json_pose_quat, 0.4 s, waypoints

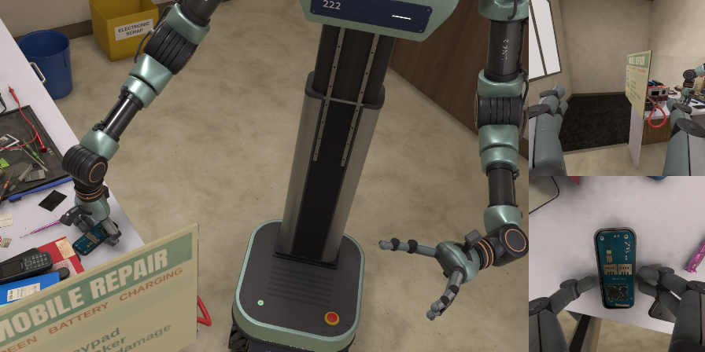R 383 -515 6, 0 0 -100, -40 -92 0, 56, tips 0 -37 134, 12 36 136, -12 36 135. L 510 165 264, 58 -82 6, -82 -58 -3, 126, tips 0 79 143, 12 -78 144, -12 -78 144. Camera 1167 -58 1112, -70 -7 -71, -19 98 9
{"right": {"position": [0.383, -0.515, 0.006], "rotation": [0.000, -0.979, 0.206, 0.001], "gripper": 0.056, "thumb": [0.000, -0.037, 0.134], "index": [0.012, 0.036, 0.136], "middle": [-0.012, 0.036, 0.135]}, "left": {"position": [0.510, 0.165, 0.264], "rotation": [0.324, 0.602, -0.325, 0.653], "gripper": 0.126, "thumb": [0.000, 0.079, 0.143], "index": [0.012, -0.078, 0.144], "middle": [-0.012, -0.078, 0.144]}}

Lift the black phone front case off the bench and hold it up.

{"right": {"gripper": 0.046, "thumb": [0.000, -0.030, 0.132], "index": [0.012, 0.031, 0.134], "middle": [-0.012, 0.031, 0.134]}, "left": {"thumb": [0.000, 0.080, 0.142], "index": [0.012, -0.079, 0.144], "middle": [-0.012, -0.079, 0.144]}}
